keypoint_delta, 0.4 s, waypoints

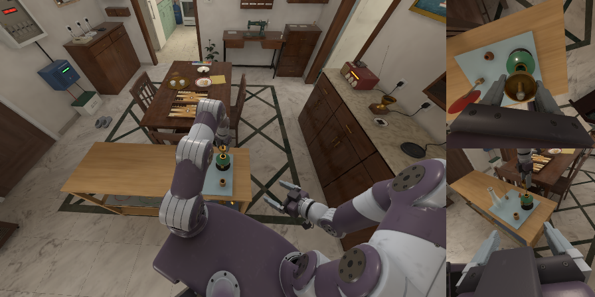R 219 617 226, -53 56 63, 75 -3 66, 94. L -1 776 576, 0 100 0, 86 0 -51, 59. Base. Camera 1004, 0 81 59, 100 0 0

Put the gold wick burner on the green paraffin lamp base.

R500500499 L500512499493499505510499495 B500500500
